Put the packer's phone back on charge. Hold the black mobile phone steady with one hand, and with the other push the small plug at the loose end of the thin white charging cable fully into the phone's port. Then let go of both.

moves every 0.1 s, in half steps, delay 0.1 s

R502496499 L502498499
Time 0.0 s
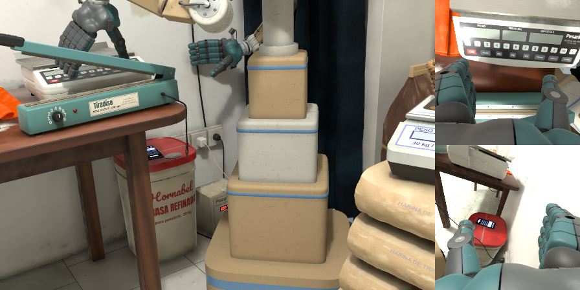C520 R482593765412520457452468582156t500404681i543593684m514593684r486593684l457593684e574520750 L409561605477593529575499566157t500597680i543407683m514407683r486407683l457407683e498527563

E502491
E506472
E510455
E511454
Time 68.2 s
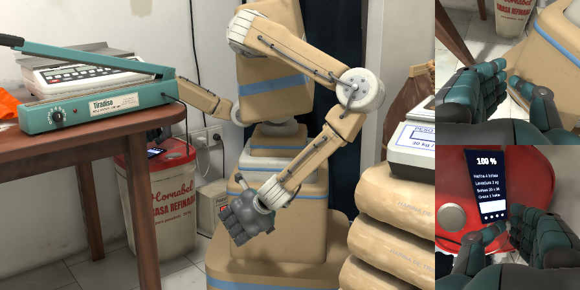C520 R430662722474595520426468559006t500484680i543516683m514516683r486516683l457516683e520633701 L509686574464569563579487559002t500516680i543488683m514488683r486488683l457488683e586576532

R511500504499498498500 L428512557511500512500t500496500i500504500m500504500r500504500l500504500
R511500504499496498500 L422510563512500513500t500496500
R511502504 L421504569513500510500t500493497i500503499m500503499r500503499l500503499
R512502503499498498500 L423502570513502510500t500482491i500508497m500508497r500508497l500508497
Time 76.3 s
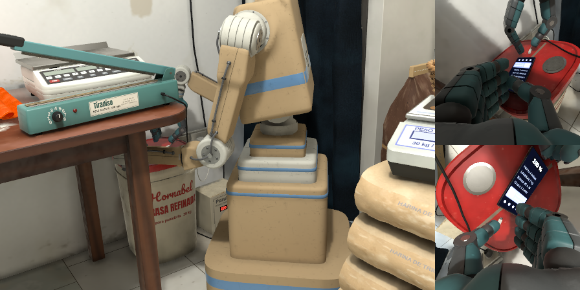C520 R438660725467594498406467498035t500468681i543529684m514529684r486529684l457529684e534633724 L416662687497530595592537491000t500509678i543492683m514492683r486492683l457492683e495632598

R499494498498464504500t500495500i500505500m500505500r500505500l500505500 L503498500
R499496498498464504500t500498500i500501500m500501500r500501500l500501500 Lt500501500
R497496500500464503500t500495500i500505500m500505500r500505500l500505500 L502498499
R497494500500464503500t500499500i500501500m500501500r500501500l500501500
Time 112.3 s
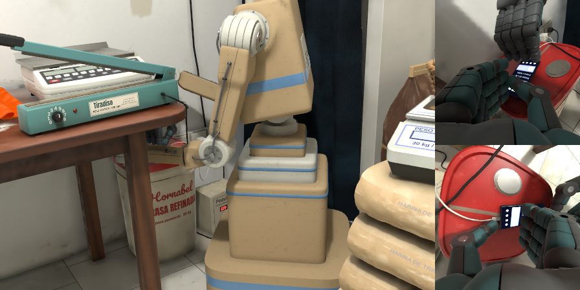C520 R433661718477592468447461424050t500465680i543540683m514540683r486540683l457540683e525627739 L414659689493528596593537496000t500510680i543492683m514492683r486492683l457492683e497632599

R499480496499518496500t500493500 L469488476514470499500t500508501i500493500m500493500r500493500l500493500
R497492492499524496500 L466494468516466498500
R498498491499526496500 L466500458515464496500
R498498491499526496500t500496500i500501500m500501500r500501500l500501500 L466506451512464496500t500503500
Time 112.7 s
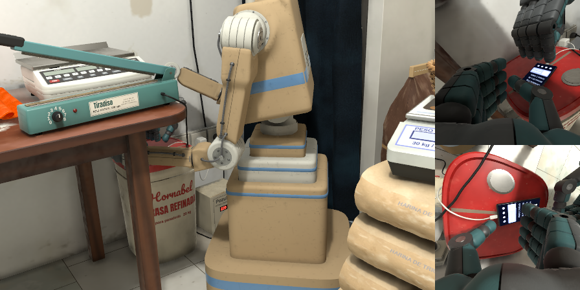C520 R433658718476593471437462432055t500459680i543540683m514540683r486540683l457540683e524627738 L407656684472519594592534520003t500515680i543486683m514486683r486486683l457486683e504633598

R496498491499526496500 L468514444509464496500
R496498491499526496500t500496500i500502500m500502500r500502500l500502500 L471520442509464496500
R496498491499526496500 L475532436507464492500
R497498492501526494500t500496500i500503500m500503500r500503500l500503500 L481546434504466489500
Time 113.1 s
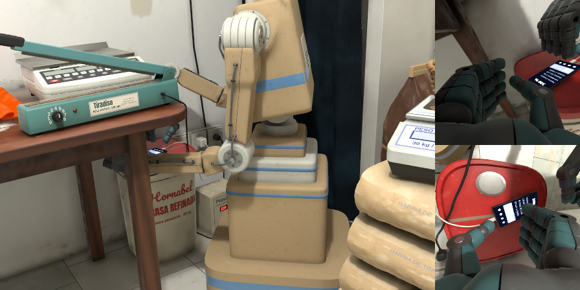C520 R432658716474593475423464447059t500456680i543541683m514541683r486541683l457541683e524629733 L400659673449513585584529546007t500518680i543485684m514485684r486485684l457485684e512635595

R498498491502526496500t500497501 L495564439502470486500
R497498490500526497500t500497501i500503501m500503501r500503501l500503501 L507580450500474483500
R496498491499526496500t500497501 L525590466496484481500
R496498491499526496500t500497500i500503500m500503500r500503500l500503500 L543588480494494479500
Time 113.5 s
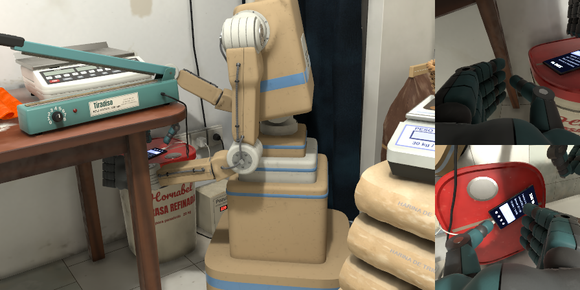C520 R431658715473594481413467463065t500453680i543544683m514544683r486544683l457544683e523631726 L398673660433518572574520564008t500518680i543485684m514485684r486485684l457485684e518635593

R497498492501524494500 L562576486497504480500
R497496490501526494500t500498500i500502500m500502500r500502500l500502500 L578560484503510480500
R496496491499526496500t500497500i500503500m500503500r500503500l500503500 L586542475505512484500
R496498491499526496500 L592528466506514485500
